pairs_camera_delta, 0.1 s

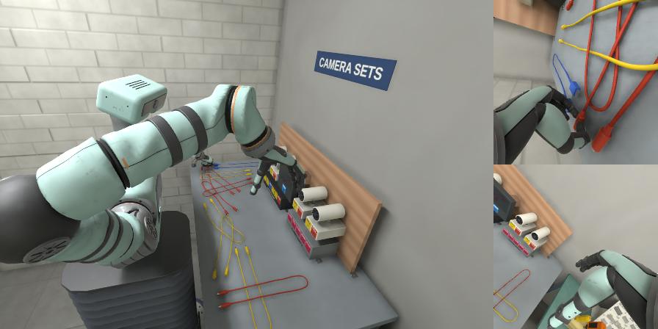R 63 51 493, -5 87 48, 96 -9 25, 81, tips 13 -10 103, 18 89 104, 3 90 105. L -260 11 1546, -16 53 83, -97 8 -24, 5, tips 15 -25 91, 16 -47 92, 5 -37 60. Base. Camera 779, 5 -87 -48

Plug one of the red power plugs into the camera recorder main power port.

R: position x=+0 y=+0 z=+0 | L: position x=+0 y=-9 z=-6 grip=+4 thumb thumb_x=+0 thumb_y=+2 thumb_z=+0 index index_x=-1 index_y=-2 index_z=+0 middle middle_x=+0 middle_y=+0 middle_z=+0 | base forward=+0 left=+0 turn_left=+0.0
